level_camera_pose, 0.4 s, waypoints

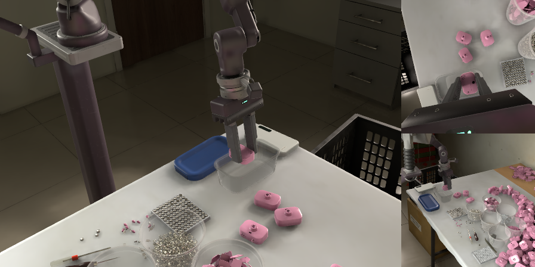R 64 608 821, 11 98 -13, -75 0 -66, 39. Camera 710, -3 56 83, 100 6 0
R516652455511598487425500434039

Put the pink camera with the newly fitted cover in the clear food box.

R520653463511598487423500436033
